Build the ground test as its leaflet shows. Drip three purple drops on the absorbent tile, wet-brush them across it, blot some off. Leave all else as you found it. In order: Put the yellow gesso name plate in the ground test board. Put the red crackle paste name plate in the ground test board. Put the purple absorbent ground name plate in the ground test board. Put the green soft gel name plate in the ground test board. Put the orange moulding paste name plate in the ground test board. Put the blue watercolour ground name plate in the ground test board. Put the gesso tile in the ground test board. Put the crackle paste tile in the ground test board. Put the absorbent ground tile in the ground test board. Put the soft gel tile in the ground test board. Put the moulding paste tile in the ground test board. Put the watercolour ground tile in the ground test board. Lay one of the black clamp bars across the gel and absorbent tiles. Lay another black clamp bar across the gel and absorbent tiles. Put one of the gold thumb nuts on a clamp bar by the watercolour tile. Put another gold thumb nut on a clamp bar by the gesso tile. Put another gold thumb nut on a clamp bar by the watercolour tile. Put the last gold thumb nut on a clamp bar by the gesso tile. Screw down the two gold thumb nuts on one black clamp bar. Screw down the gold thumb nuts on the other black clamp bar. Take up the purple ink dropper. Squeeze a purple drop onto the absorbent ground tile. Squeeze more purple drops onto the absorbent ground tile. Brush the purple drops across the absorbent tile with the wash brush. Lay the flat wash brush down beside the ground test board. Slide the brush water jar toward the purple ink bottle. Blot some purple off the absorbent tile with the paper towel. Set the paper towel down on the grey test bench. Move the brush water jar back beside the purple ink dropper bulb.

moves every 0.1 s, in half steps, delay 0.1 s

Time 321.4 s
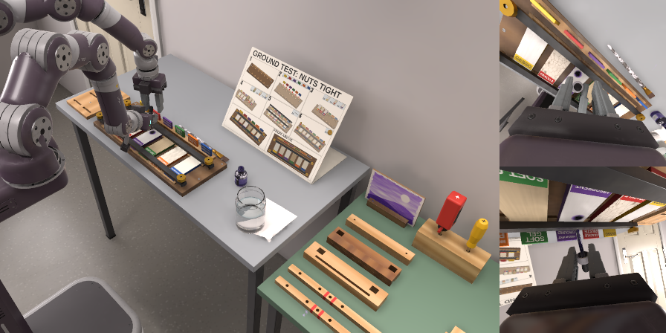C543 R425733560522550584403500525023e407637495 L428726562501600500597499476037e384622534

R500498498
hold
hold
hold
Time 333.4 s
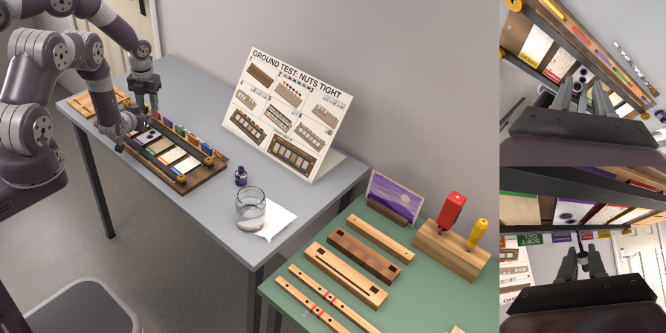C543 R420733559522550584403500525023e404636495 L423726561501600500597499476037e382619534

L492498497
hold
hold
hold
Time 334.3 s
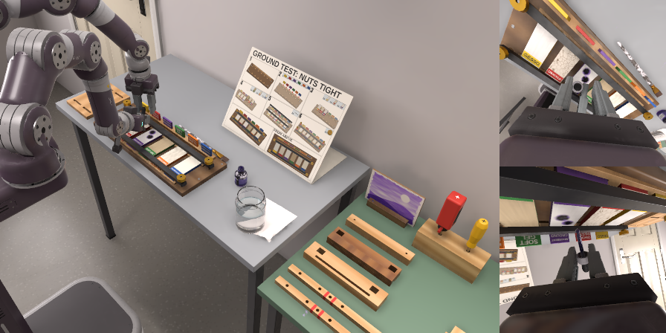C543 R419733559522550584403500525023e403636495 L422726561501600500597499476037e382618534

hold
hold
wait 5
L500498496
hold
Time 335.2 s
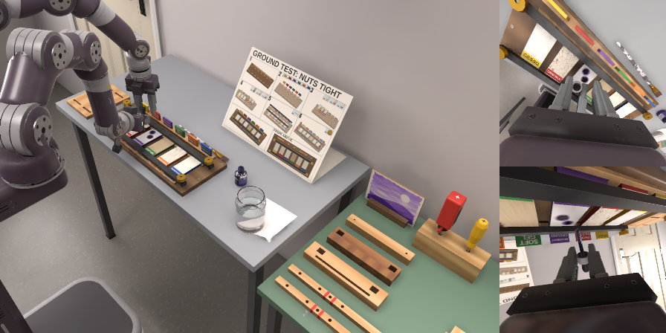C543 R419733559522550584403500525023e403636495 L422726561501600500597499476037e382618534

hold
L498498496
hold
hold
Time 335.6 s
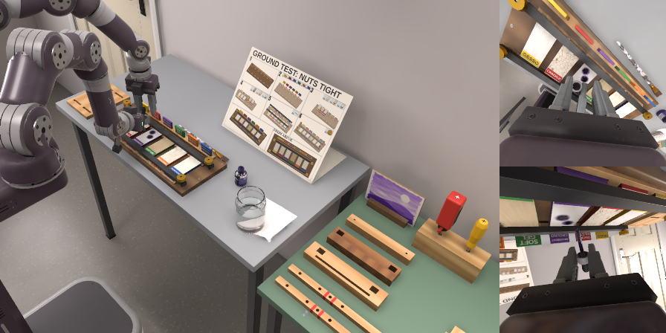C543 R419733559522550584403500525023e403636495 L422726560501600500597499476037e382618533

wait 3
L500498500
hold
L500498500
hold
hold
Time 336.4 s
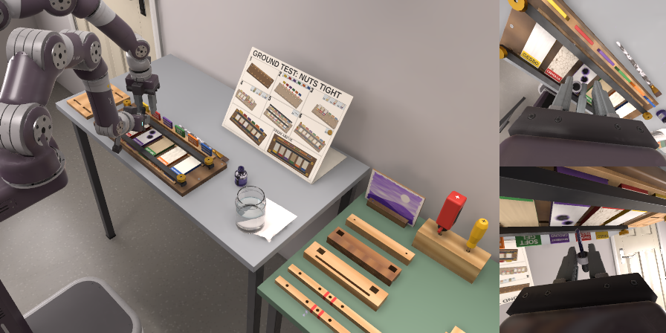C543 R419733559522550584403500525023e403636495 L422726561501600500597499476037e382618534

hold
hold
hold
hold
hold
L498498496
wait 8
L500498500
hold
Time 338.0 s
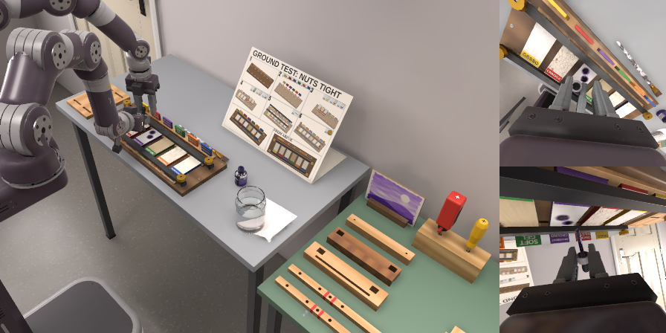C543 R419733559522550584403500525023e403636495 L422726561501600500597499476037e382618534

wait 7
L498498496
hold
hold
hold
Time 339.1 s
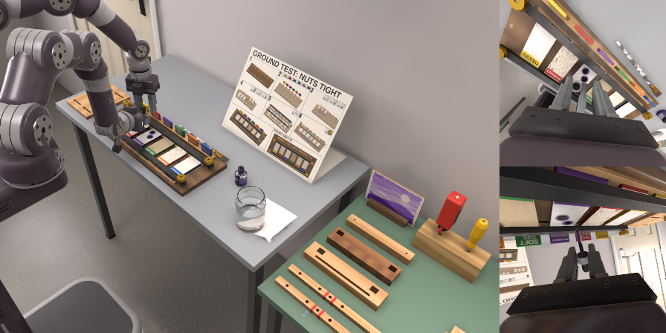C543 R419733559522550584403500525023e403636495 L422726561501600500597499476037e382618534

L500498498
hold
hold
hold
hold
L500498500
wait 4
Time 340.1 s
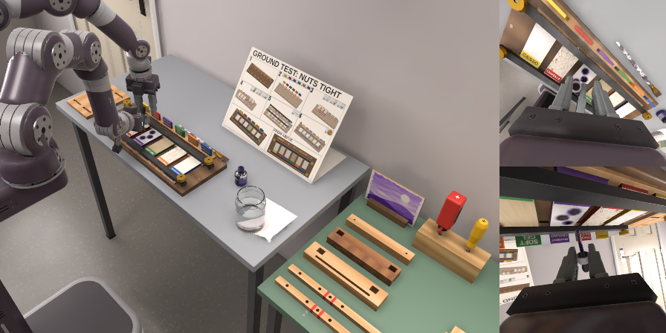C543 R419733559522550584403500525023e403636495 L422726561501600500597499476037e382618534

hold
hold
hold
L494486499
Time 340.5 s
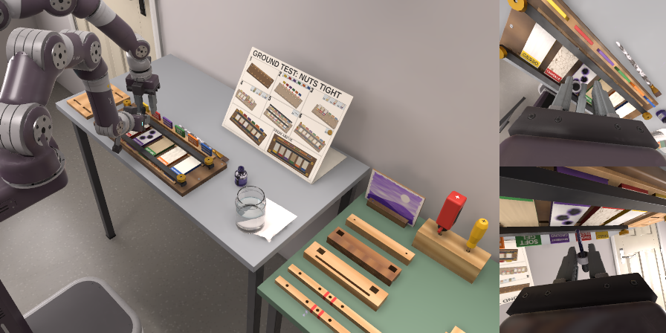C543 R419733559522550584403500525023e403636495 L422726561501600500597499476037e382618534

L488472499500498500500
L478454500500488500500
L462444499500472502500
L428458500500442502500
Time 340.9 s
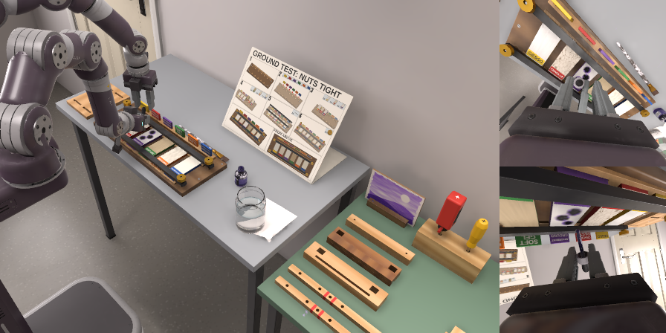C543 R419733559522550584403500525023e403636495 L420721561501600500598499479037e380613533

L396480501500416500500
L379492502500404500500
R498494498 L377494503500400502500
R503480492500502502500 L375494501500398502500
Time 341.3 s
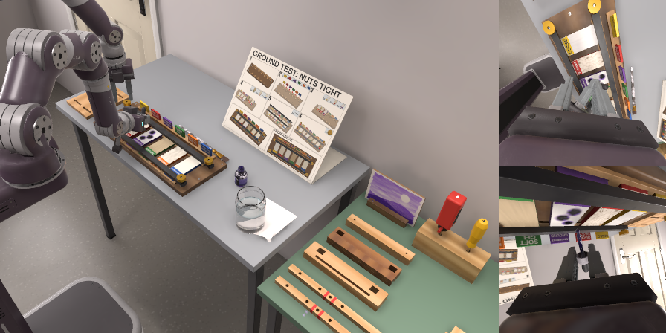C543 R419733559522550584403500525023e403636495 L401715562502600501595498532037e369602534

R508470479497506508500 L375494501500398502500
R519484447490516523500 L377494501498400502500
R531506416485526537500 L378494499498400502500
R541520393480538542500 L378494499500400504500
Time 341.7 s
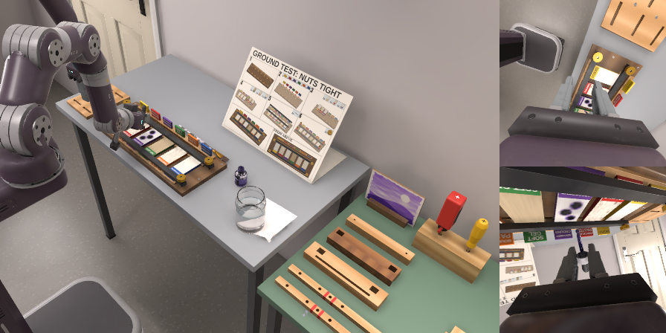C543 R421729552522557579406491533023e406628492 L372714563502600500540499592037e351594538

R546526382478546544500 L378494499500398504500
R545526375476550542500 L377494501500400502500
R543526371477554538500 L375496501500400502500
R539526371477554534500 L375494501500400502500
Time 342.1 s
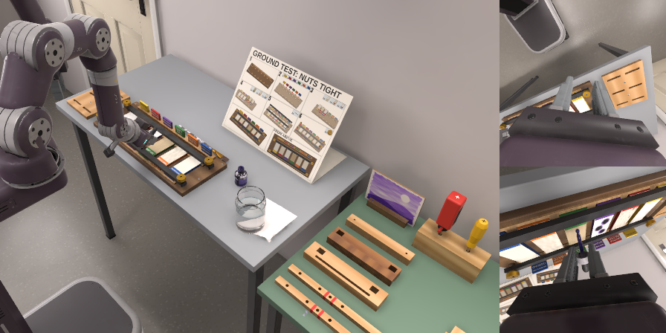C543 R430734530524573564425472560023e413623488 L349713564501600501476500597037e339591540

R539526373477556532500 L379494502500402504500
R547524376477558532500 L392494501500412504500
R558522383477560530500 L408496500500424502500
R577520398475564530500 L432496498500444502500
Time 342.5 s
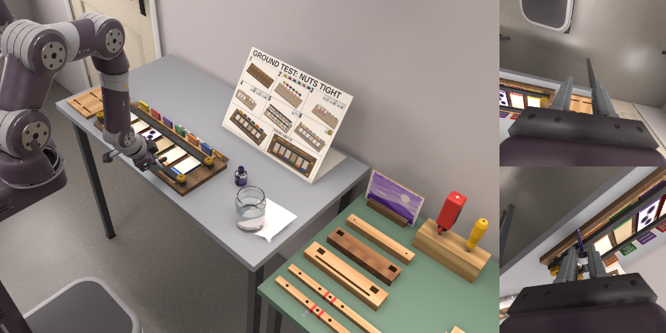C543 R438739504526587541462470588023e424620481 L324712565501600501420500559037e323589541

R594520416475566530500 L454496498500464502500
R606518435477564530500 L476498498500480502500
R613514450479562528500
R613512466483560529500
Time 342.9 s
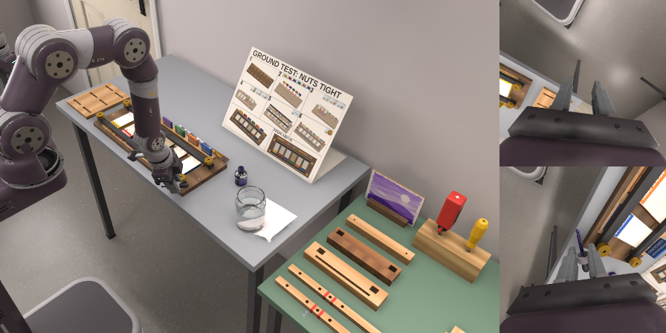C543 R457744486518597516512482598023e440619471 L314712565501600501405501532037e316589540

R607512475486554527500
R580526479490538517500
R549540486493524509500
R521538494
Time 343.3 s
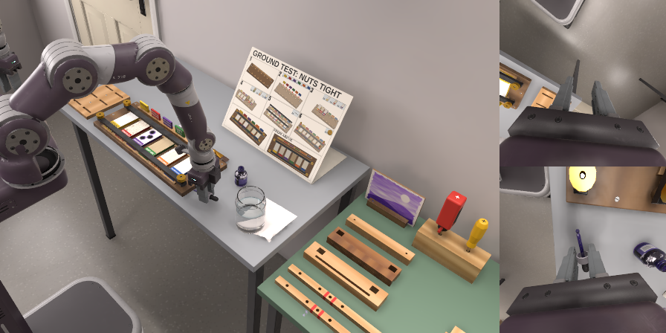C543 R478748480502600502549497587023e452626465 L314712565500600501405500532037e316589540

R504526498
R500514500500500498500
hold
hold
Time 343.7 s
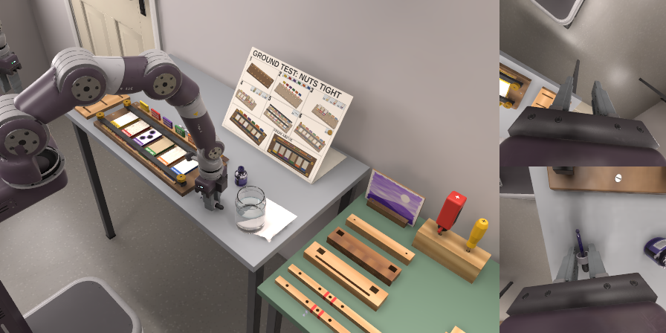C543 R481754479500600501553499585023e455634465 L314712565500600501405500532037e316589540

hold
R498498498500500500513
hold
hold
hold
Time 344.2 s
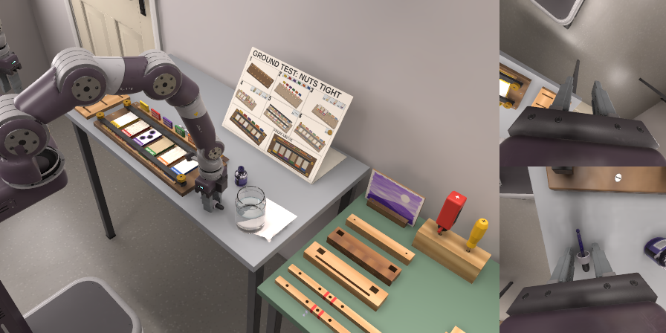C543 R481754479500600501553499585036e455634465 L314712565500600501405500532037e316589540

R498486500
R498460498
R478438494
R445426485
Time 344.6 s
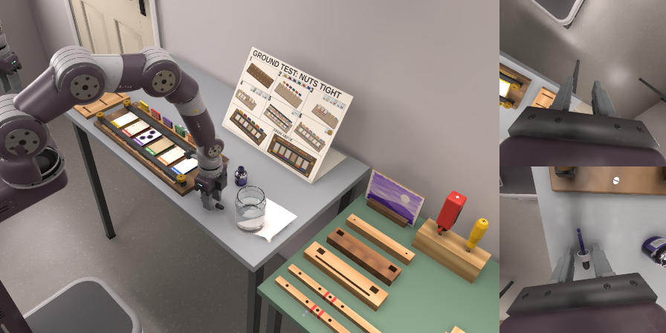C543 R481751479500600501553499585036e454630464 L314712565500600501405500532037e316589540

R415428481
R404438478
R414454478
R435468482
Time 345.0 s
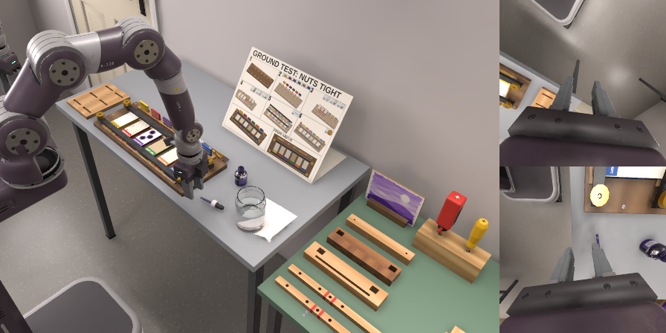C543 R463735476501600501553498585036e444610464 L314712565500600501405500532037e316589540

R461482489
R484492495
hold
hold
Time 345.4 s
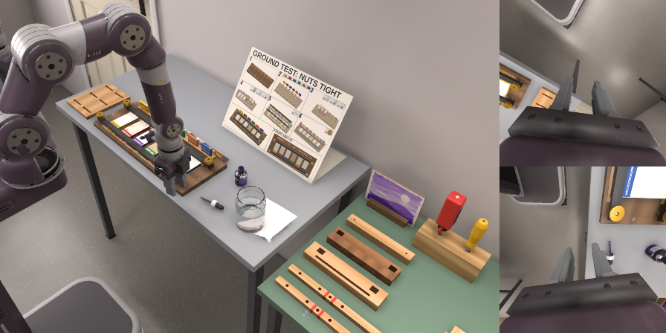C543 R456732474501600501553499585036e441607464 L314712565500600501405500532037e316589541

L498498498 B502497500
B509487500
B517474499
B524463498
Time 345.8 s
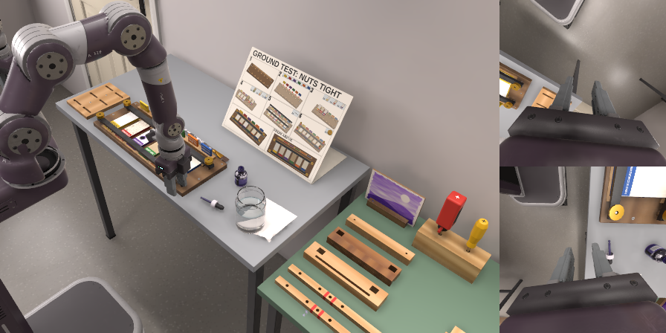C543 R458731474501600501553499585036e444607463 L315712565501600500405501532037e319589540

B529456498
B530454498
B527458499
B521468499
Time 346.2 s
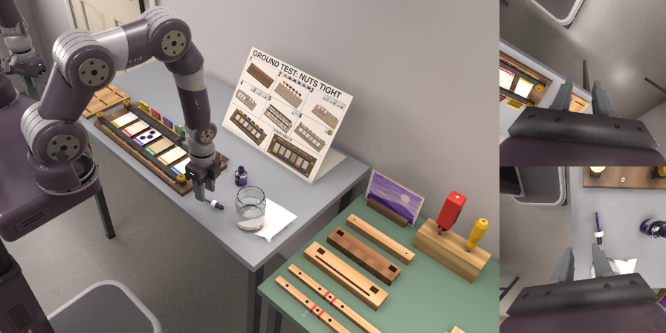C543 R480732469500600501554499584036e465607459 L338712560500600501405500533037e340589536

B513482499
hold
hold
hold
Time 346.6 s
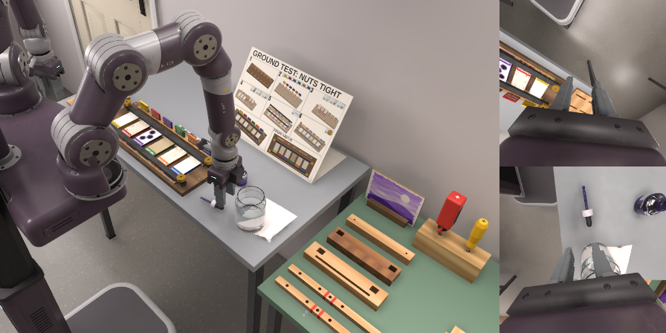C543 R491732467500600501554499584036e475607457 L349712559500600501406499533037e350589534

hold
hold
hold
hold
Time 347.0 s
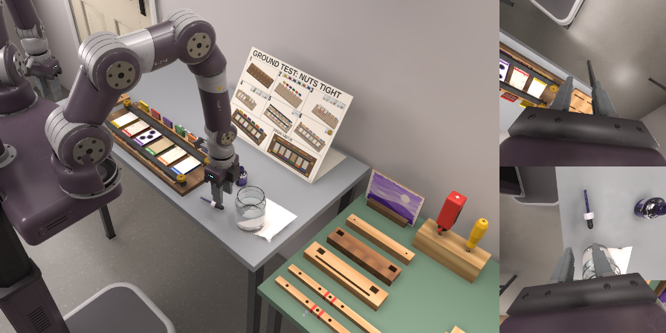C543 R490732467500600501554499584036e475607457 L348712559500600501406500533037e350589534

hold
hold
hold
L520502496500494500500
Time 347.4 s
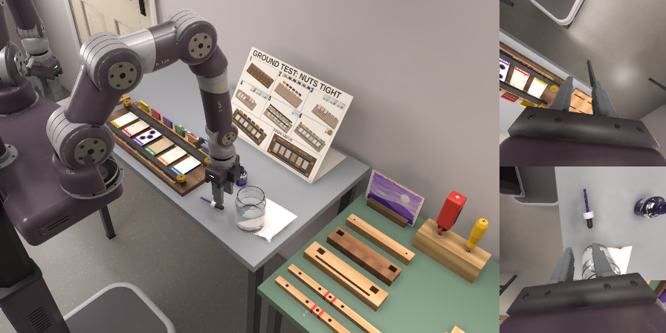C543 R490732467500600501554499584036e475607457 L348712559500600501406500533037e350589534

L545508494500490500497
L569514492500484500500
L589518490500478500500
L605520489500474500500
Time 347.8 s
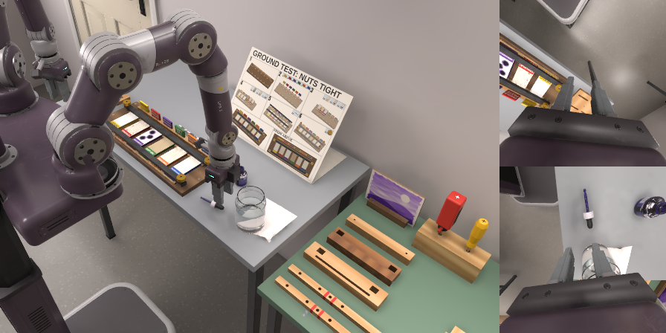C543 R490732467500600501554499584036e475607457 L356714558500600500403499526034e356591536

L615522488502472498500
L619524488502470496500
L619524488500470496497
L620524486498470496500
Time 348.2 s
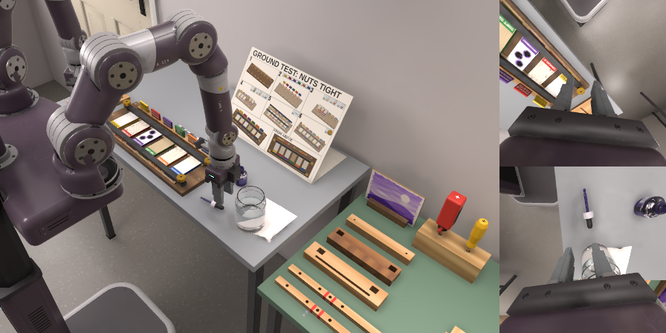C543 R490732467500600501554499584036e475607457 L380719556499600501400499506034e374595536

L622524486500470496500
L621524488500470498500
L621524488500470498497
L621524488500470496500
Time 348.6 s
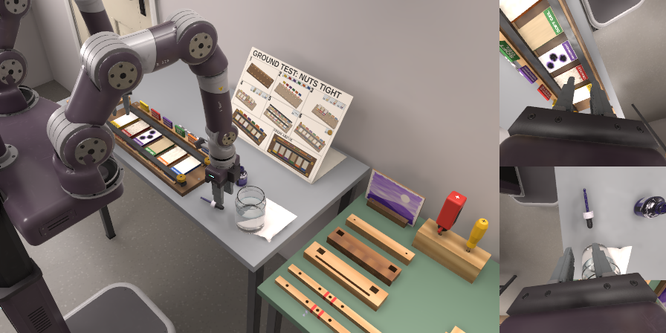C543 R490732467500600501554499584036e475607457 L406725554499600501401499484031e391602534

L619524488500470496500
L619524488500470496500
L621524488500470496500
L621524488500470496500
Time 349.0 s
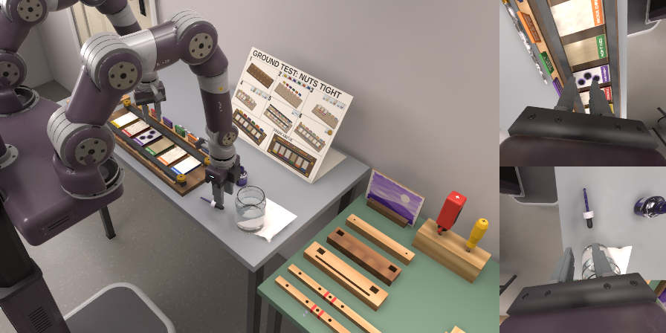C543 R490732467500600501554499584036e475607457 L431730551499600501407499462028e406611530

L619522488500470498497
L619522488500470498500
L615524490500470496500
L601526493500474496500
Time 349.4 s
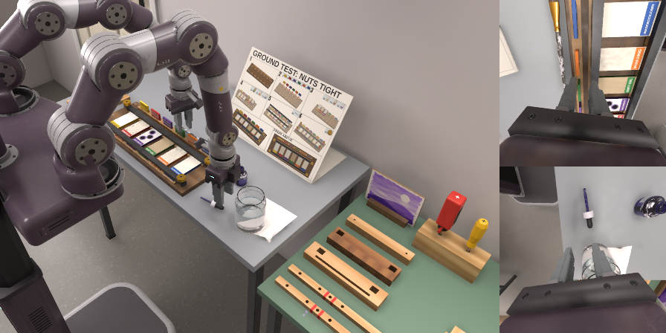C543 R490732467500600501554499584036e475607457 L457735549499600500418499443025e419625525

L579528493500480496500
L547530496500488496500
L518530500
L502518500
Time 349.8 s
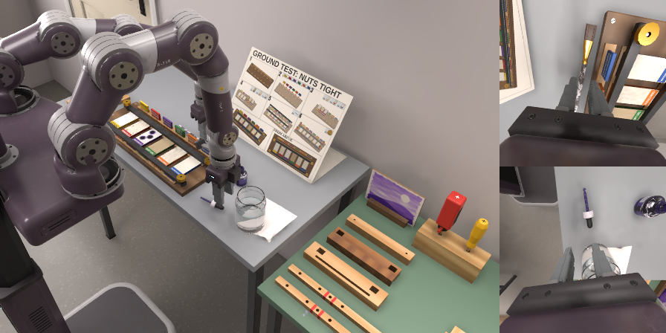C543 R490732467500600501554499584036e475607457 L474742547499600500427499431025e425641522

hold
L498498500
hold
hold
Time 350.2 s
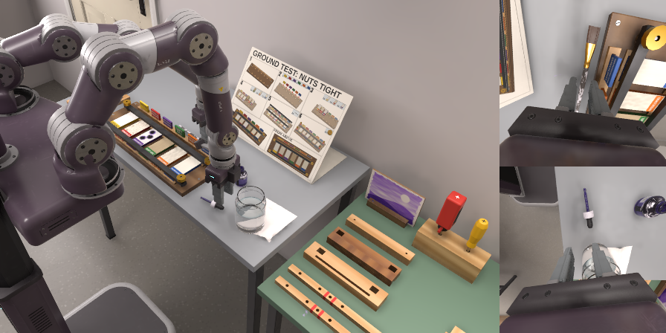C543 R490732467500600501554499584036e475607457 L474744547500600500427500431025e425644522

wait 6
L496500502
L496504502
L498508500
L498510500
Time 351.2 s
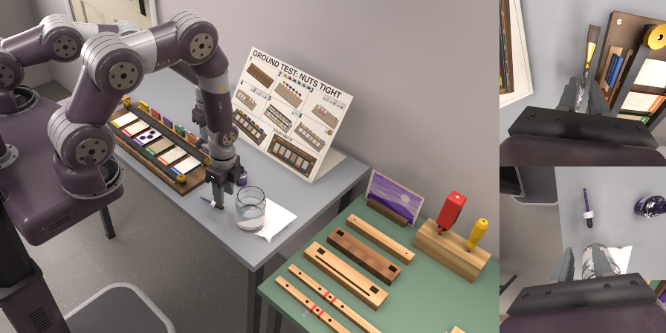C543 R490732467500600501554499584036e475607457 L474745547500600500427500431025e425645523

L498510500
L496510500
L496510500502500500500
L498510500
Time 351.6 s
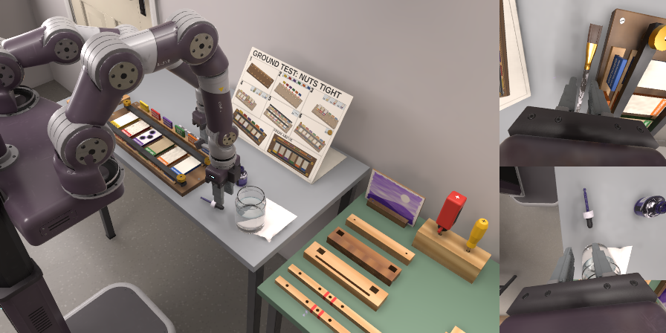C543 R490732467500600501554499584036e475607457 L474748547500600500427500431025e425647523

L498510500
L498508500
L498508500
L498510500
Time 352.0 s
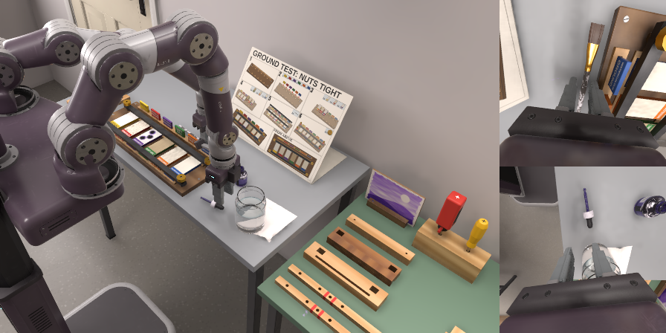C543 R490732467500600501554499584036e475607457 L474750548500600501427501431025e425649522

L496510500
L496508500
L496508498
L498510498
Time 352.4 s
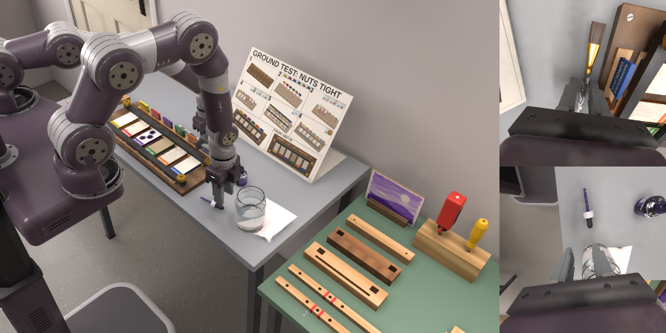C543 R490732467500600501554499584036e475607457 L474753547500600501427500431025e425652522

L498506500
L498502500
hold
hold
